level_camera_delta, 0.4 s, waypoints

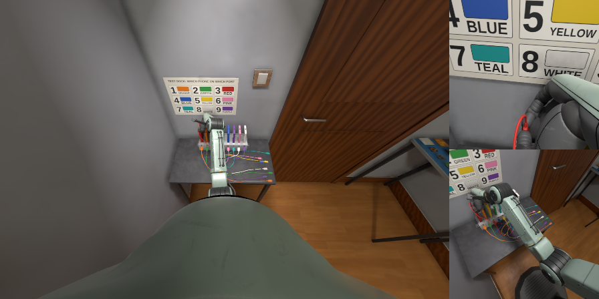R -157 699 665, -53 84 13, 19 -3 98, 0, tips 22 43 128, 24 69 132, 8 54 75, -13 52 66. Base. Camera 1644, 0 82 58, 100 0 0

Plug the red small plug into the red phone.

R499508500499500500500t503518491i504482489m500500501r500500501 B500500500
